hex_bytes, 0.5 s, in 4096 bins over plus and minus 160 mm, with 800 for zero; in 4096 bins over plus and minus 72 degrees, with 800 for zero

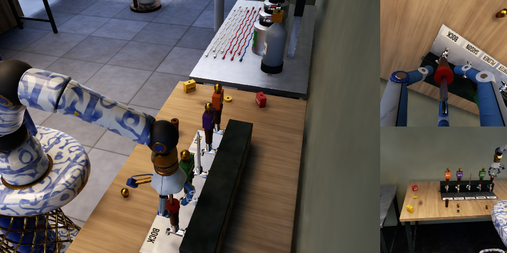R -77 715 503, 1 100 1, 33 -1 95, 48, tips 0 -32 146, 28 16 146, -28 16 146. Base. Camera 941, -3 66 75, 100 4 0

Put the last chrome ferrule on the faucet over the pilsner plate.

7FD8027368008008009E8800800800800800800800800800800800800
